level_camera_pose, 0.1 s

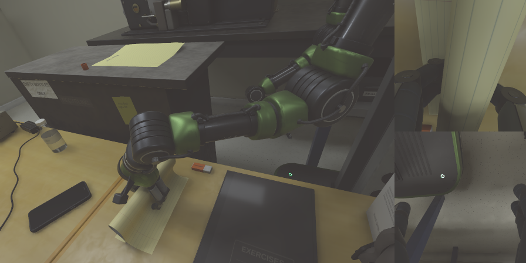R 286 631 745, 13 99 3, -90 10 43, 126, tips 0 -75 146, 12 74 147, -12 74 147. L -173 433 295, 0 100 0, -92 0 38, 4, tips 0 10 144, 12 -11 146, -12 -11 146. Camera 1219, -8 60 79, 99 13 0
R572658436513599503410510543126t500500500i500500500m500500500 L457608324500600500408500538004t500500500i500500500m500500500

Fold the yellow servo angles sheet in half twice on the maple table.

L457607324500600500407500538002i500501500m500502500
